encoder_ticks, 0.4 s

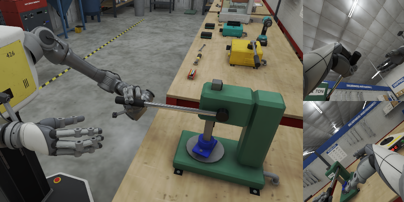R joints 20 41 2 144 -156 65 -73, 549 -157 1185, 61 77 -16, 79 -59 18, 104, tips 9 -10 133, 25 112 135, 7 113 135, -11 113 131. L joints 29 35 -29 97 -164 -44 -137, 582 25 1131, 40 -90 20, 11 -17 -98, 4, tips 18 -48 130, 22 -68 137, 8 -68 136, -11 -47 60. Torso joints 737. Camera 830 -504 1530, -26 79 -55, 95 31 0
2271,2510,2068,3687,275,2789,1213,104,9,-10,133,25,112,135,7,113,135,-11,113,131,2373,2445,1720,3153,184,1552,493,4,18,-48,130,22,-68,137,8,-68,136,-11,-47,60,737

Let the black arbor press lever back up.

2275,2508,2066,3688,274,2793,1213,104,9,-10,133,25,112,135,7,113,135,-11,113,131,2393,2513,1705,3243,367,1703,437,0,20,-69,119,21,-41,127,6,-50,127,-11,-47,60,737
